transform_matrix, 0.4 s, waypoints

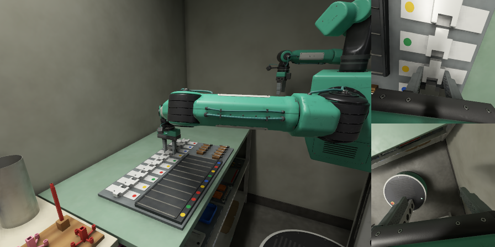R 361 -451 267, 0 0 -100, 0 -100 0, 110. L 710 220 34, 0 1 -100, 98 17 0, 41. Base. Camera 84 869 465, 59 -75 -30, -79 -61 -4
right matrix: 1.000 0.001 -0.002 0.361 0.001 -1.000 0.003 -0.451 -0.002 -0.003 -1.000 0.267; gripper: 0.110
left matrix: -0.174 0.985 0.001 0.710 0.985 0.174 0.006 0.220 0.006 0.002 -1.000 0.034; gripper: 0.041
base: 0.000 0.000 0.000

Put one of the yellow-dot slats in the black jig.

right matrix: 1.000 0.001 -0.003 0.361 0.001 -1.000 0.002 -0.452 -0.003 -0.002 -1.000 0.266
left matrix: -0.174 0.985 0.001 0.679 0.985 0.174 0.005 0.262 0.005 0.002 -1.000 0.071; gripper: 0.031
